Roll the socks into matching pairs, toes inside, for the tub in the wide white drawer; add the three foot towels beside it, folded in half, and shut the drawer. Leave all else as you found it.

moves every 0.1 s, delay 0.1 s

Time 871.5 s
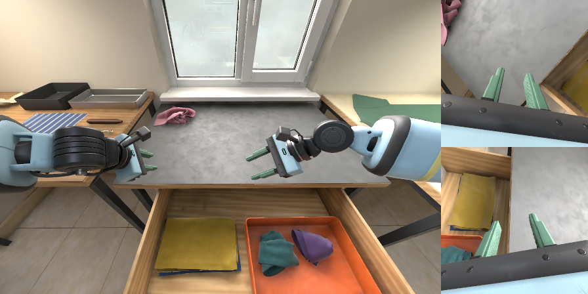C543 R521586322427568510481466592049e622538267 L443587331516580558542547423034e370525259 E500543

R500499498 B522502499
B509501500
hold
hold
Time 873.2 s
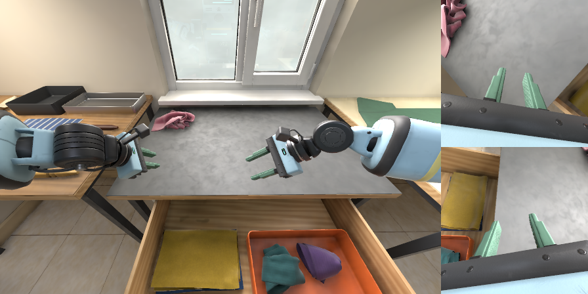C543 R521585322427568510481466592049e622538270 L446586334528578555543541420030e370523262 E500543

L512498513500506485500
L511498514500505483500
L511498515500503482500
L510498516501502482500
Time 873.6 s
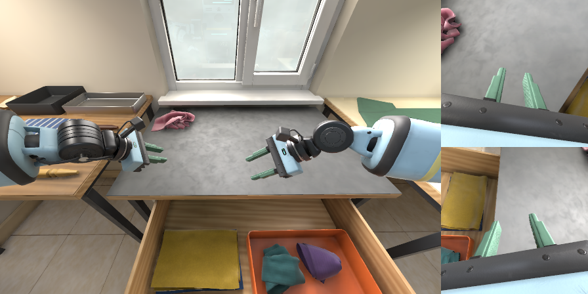C543 R520585322427568510481466592049e622538270 L450585340548570553545532417030e369526261 E500543

L509498516503501482500
L508497516503498482500
L507496516503496482500
L505496517504495483500
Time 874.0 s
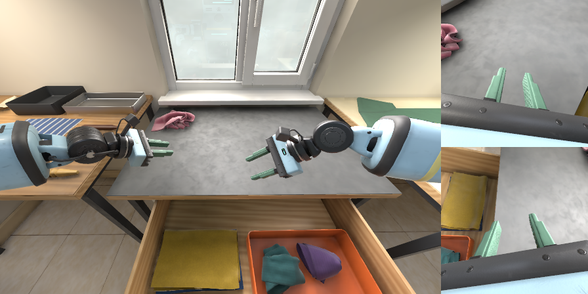C543 R521585322427568510481466592049e622538270 L454584347564553556553522418030e369532262 E500543

L502497518505493484500e503512505
L504497517504493485500e507500508
L502497516504492487500e511486513
L498498517503489488500e512484513
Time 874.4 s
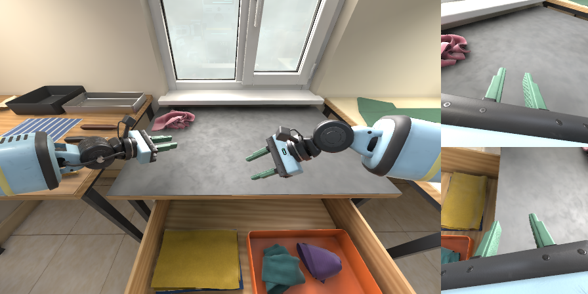C543 R521585322427568510481466592049e622538270 L455582354569533565565512425030e370537264 E500543

L496501519502486489500e513493514
L497501519502486490500e512500513
L496504519501485491500e512503513
L496503519500484492500e513503513
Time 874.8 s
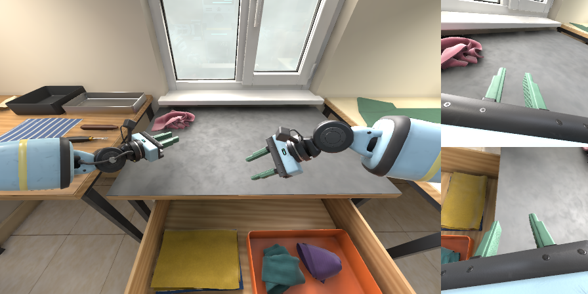C543 R520585322427568510481466592049e622538270 L454582363558520579580503440030e375533270 E500543

L496506517498483494500e514502513
L495506517497482496500e513503512
L494508517496482498500e515503513
L494508516495483499500e516502513
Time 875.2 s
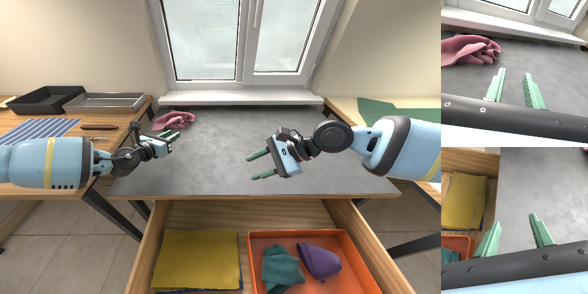C543 R521585321427568510481466592049e622538270 L451586371535520592594494466030e383535277 E500543

L494507515494483500500e516501512
L493509514493483501500
L493507514494483503500e521498514
L493507512493484504500e519500512
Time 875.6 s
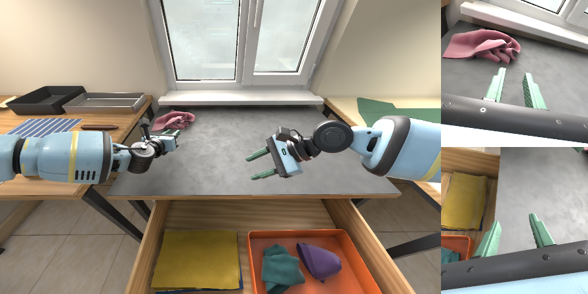C543 R520585322427568510481466592049e622538270 L448589377514528595599492488030e389535282 E500543

L493508510493485504500
L493507509494487504500
L495505507495490503500
L496503505496492503500
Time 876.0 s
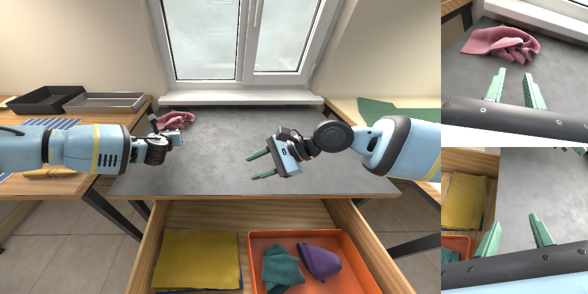C543 R520585322427568510481466592049e622538270 L445592381492538592600498509030e398535287 E500543

L497502503497495502500
hold
hold
hold
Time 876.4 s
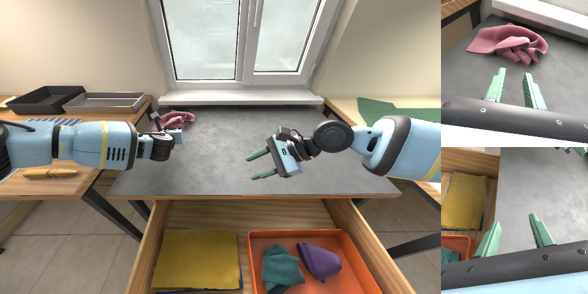C543 R520585322427568510481466592049e622538270 L444593382486541590599500515030e401534289 E500543

L502500503
L503501506501499500500
L505503510501498500500
L506504513501497500497
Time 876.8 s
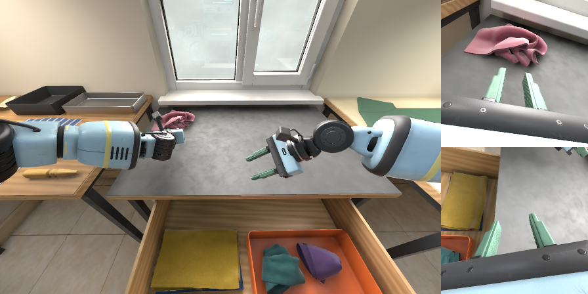C543 R520585322427568510481466592049e622538270 L445593384485540590599500516030e403535289 E500543

L507505515501497500500
L508505516502497500500
L508505516502497500500
L508505516501497500500
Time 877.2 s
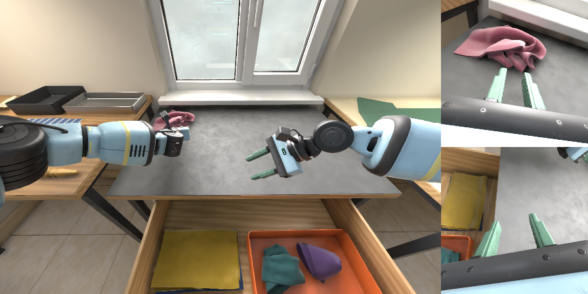C543 R521585322427568510481466592049e622538270 L448595391481538590598500521027e410539292 E500543

L508505516501497500500
L509505516502497500500
L508505515501498500497
L507504514501498501500
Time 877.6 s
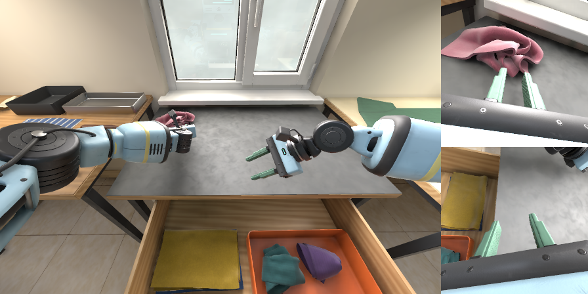C543 R520585322427568510481466592049e622538270 L452598399476537590597499526024e423545295 E500543

L504503510501498501500
L504502507501499500500
hold
hold
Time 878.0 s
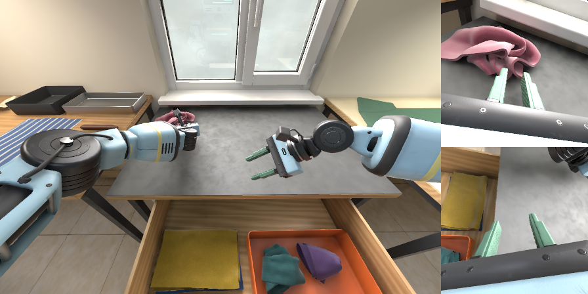C543 R520585322427568510481466592049e622538270 L454599402474536590596500528024e428548295 E500543

hold
L499498501500499500504
L499497503
L499497504
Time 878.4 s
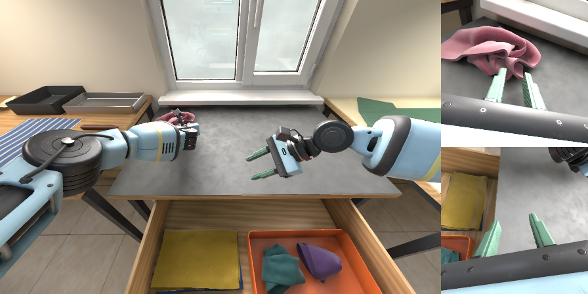C543 R520585322427568510481466592049e622538270 L453599402474536590596500528028e428548295 E500543

L498499504
L498500505
L499500505
L499501505
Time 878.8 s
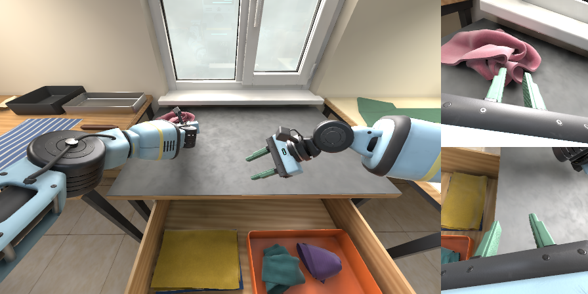C543 R521585322427568510481466592049e622538270 L453598405474536590596500528028e430548295 E500543

L498502505
L499503505
L499502505
L499502505
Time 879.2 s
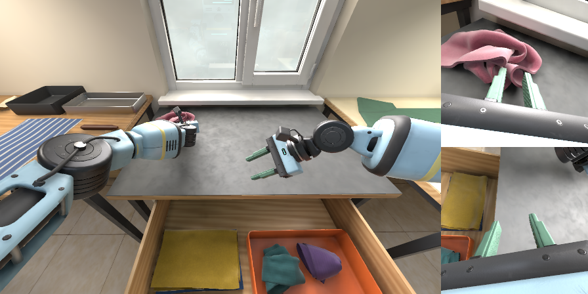C543 R521585322427568510481466592049e622538270 L452599407474536589596500528028e433551295 E500543

L498502505
L499502505
L499502505
L499501503
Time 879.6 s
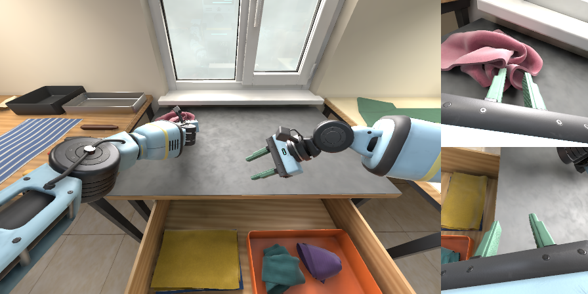C543 R521585322427568510481466592049e622538270 L452600409474536590596500528028e435552295 E500543

hold
L500500501
hold
hold
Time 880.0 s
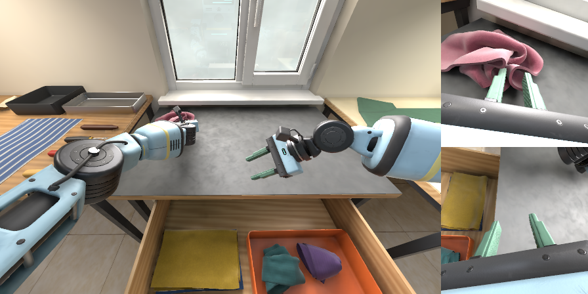C543 R520585322427568510481466592049e622538270 L451600410474536589596500528028e437554295 E500543

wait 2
L498498500500500500490
L497497500
L497498501
L498501503
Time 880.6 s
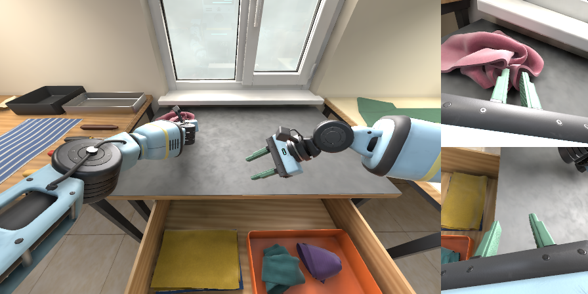C543 R521585322427568510481466592049e622538270 L451599410474536590596500528018e436553295 E500543

L498502504
L499502504
L499502504
L499502504500500500491
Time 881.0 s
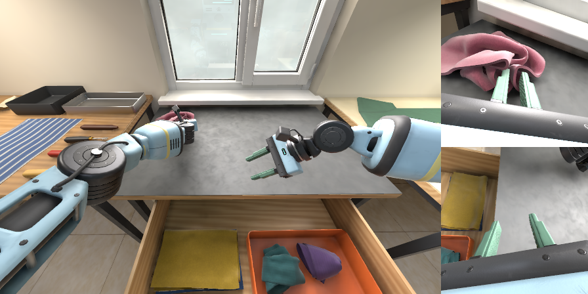C543 R521585322427568510481466592049e622538270 L450600411474536590596500528018e438554295 E500543

L499502502500500500491
L500501500500500500491
L499500500500500500495
hold
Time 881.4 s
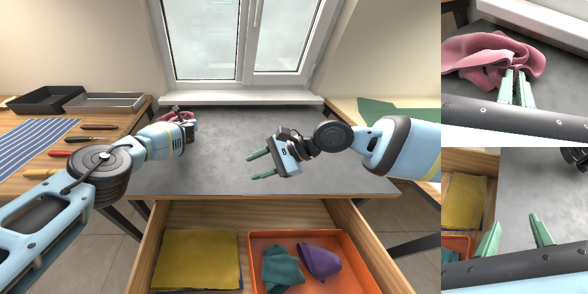C543 R520585322427568510481466592049e622538270 L449601412474536589596500528008e440556294 E500543

hold
hold
hold
R500499501502499500500 L501499500499502500490
R500497502504499500500 L502498499499505500500
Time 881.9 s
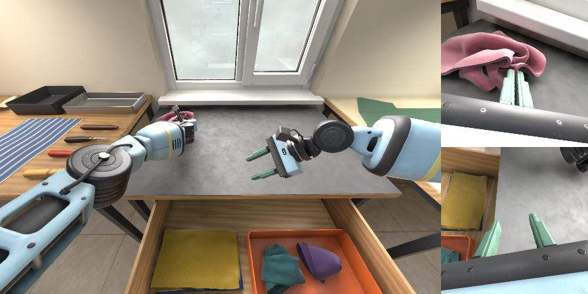C543 R520585322427567511481465592049e622538270 L449601412475536590596500527003e439556294 E500543

R500496503506498500500 L503496497498507500500
R500494504508497500500 L504495496498509501500e478483502
R500493504509497501500 L505492495498510501500
R500492505510496501500 L506491493498511501500
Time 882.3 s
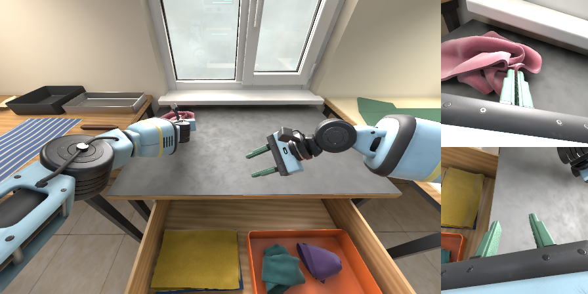C543 R521583323426566515478456587049e623538269 L451598411484538591599501517003e432551295 E500543

R499493505510496500500 L507488493499511501500
R499493505510497500500 L506487493500511500500
R500492505510496500500 L507487492500512500500
R500493504510496500500 L507486491500512501500
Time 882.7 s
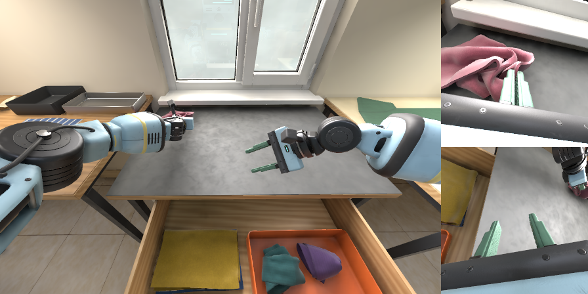C543 R520580325425563520474443578049e624538268 L454593408498539592600502501003e422544295 E500543

R500493505511497501500 L507485492501512501500
R500493505511496501500 L507485492501512500500
R500493504510496500500 L507484491501511500500
R500493504510496500500 L507483491501511500500
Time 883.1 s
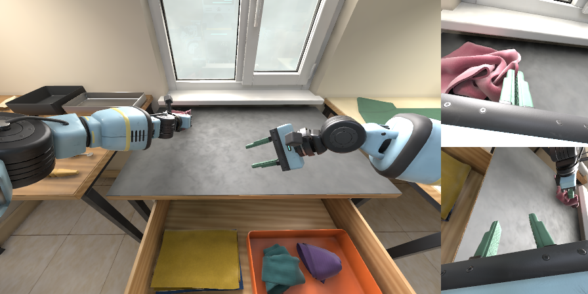C543 R520577327423559526470431566049e625539267 L457586404514537592599503483003e413538293 E500543

R499493504510496500500e502498498 L507483491502512500500
R499494504510497501500 L507483491502512500500
R499493504511497501500 L507483490502511500500
R500494504511496500500 L507482490502511500500
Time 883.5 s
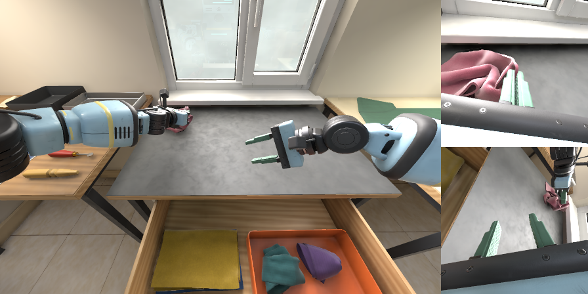C543 R520573329421553531467421551049e626539266 L461578399531534589594505465003e405533290 E500543

R500494503510496500500 L507481491502512499500
R500494503510496501500 L507482491502512499500
R499494503510496501500 L506482491503511500500
R500495503510497500500 L506482490503511501500
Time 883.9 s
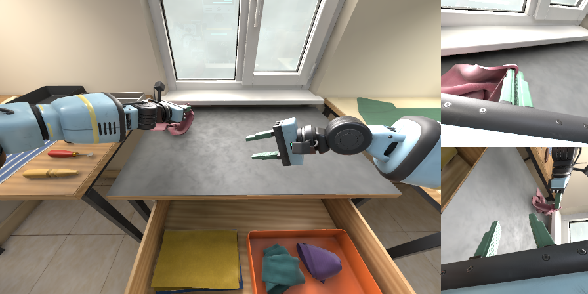C543 R520571330419548534465414538049e626541265 L463570396544531584587506452003e401530288 E500543

R500495503511497500500 L505483490503511501500
R499495503511496500500 L505483490503511501500
R499496503510496501500 L505483490503511502500
R500496502510496500500 L505483490504511503500
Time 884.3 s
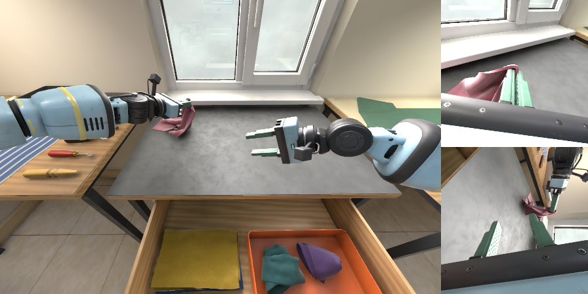C543 R520569332417542537463409521049e627543265 L466562391557528577578510439003e397528286 E500543

R500496502510497499500 L505483490504510503500
R499496502510498498500 L504482489503510502500
R500497502510499497500e500495500 L503482489502509502500
R500497502510499496503 L503482489502509503500
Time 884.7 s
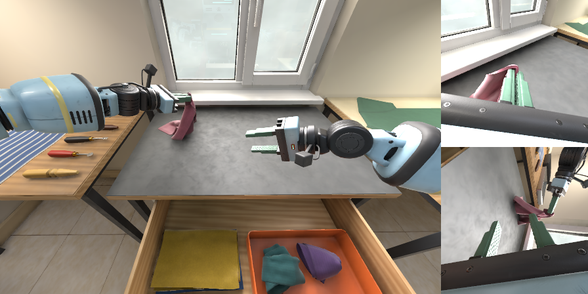C543 R520567333417538540460408504049e627544264 L468554386567527569567517428003e394523283 E500543

R500496502511499496500 L504483488501509503500
R500497502510498496500 L503483488500508503500
R500497502510498497500 L503483489500507504500
R500497502510499497500 L503483489500507504500
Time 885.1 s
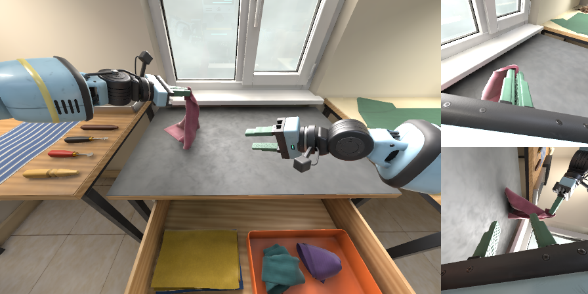C543 R519566334418536544455411488052e627543264 L469546381574530561557521420003e393516281 E500543

R500497502510499496500 L503484488499506504500
R500496502511499496500 L502483488498505505500
R500497502511499496500 L502483488498505506500
R500497502510499497500 L501484488499504507500e503481493
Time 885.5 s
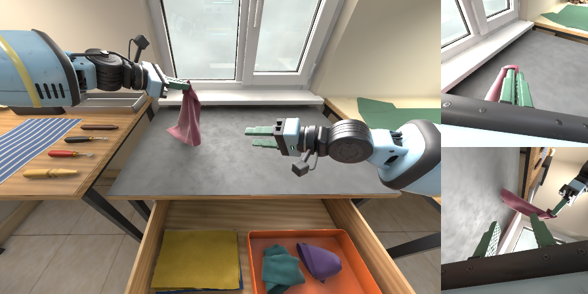C543 R519564335419533548450417473052e628543264 L471539375576536554548524416003e395507278 E500543

R500497502510498497500 L500485489499503507500e502484493
R500497501510498496500 L500485489499503508500e503483492
R500497502510499496500 L500485488499503509500e504482492
R500497502510499497500 L500484487500503510500e504482491
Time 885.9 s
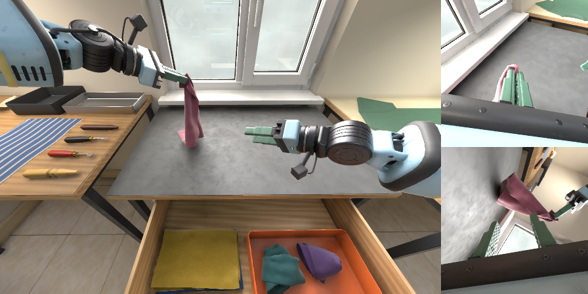C543 R519563335419530551447424461052e628543263 L471533371574545550542527414003e395502276 E500543

R499497501510499497500 L500485487500503510500e504483491
R500497501510499496500 L499487488501502511500e503485492
R500497502510499496500 L498487488501502511500e503486492
R500498502511498496500 L498488488501502511500e503489493
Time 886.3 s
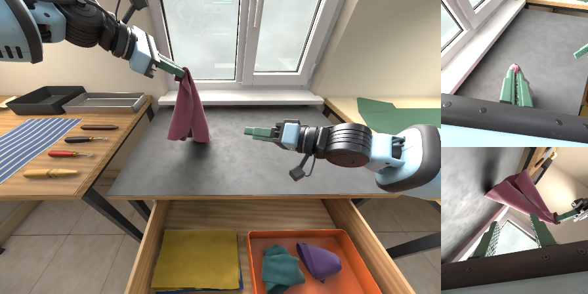C543 R519562336420526554444434449052e628545263 L471527365568555548535534413003e397495272 E500543

R499498501511498497500 L499489489502502511500e500494495
R500497501510499497500 L499489489502502511500e498498497
R500497501510499496500 L498489489502501511500e497499497
R500497502510499496500 L498489489502501511500e498499498
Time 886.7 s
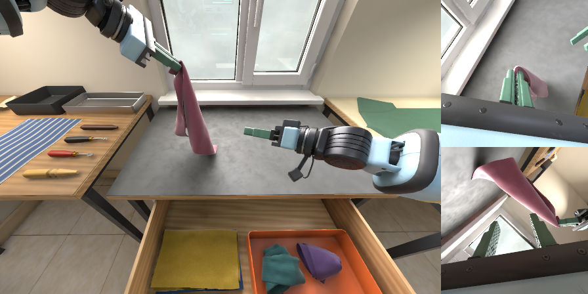C543 R519560336420522556442446438052e628547263 L470522360559565548526541413003e397491269 E500543

R499498501510499497500 L498489489502501511500e499499499
R500498501510498497503 L498490489502500511500e500499499
R500498501510498496500 L498490489502499511500e501498499
R500498501511499496500 L498489489502499511500e502497499
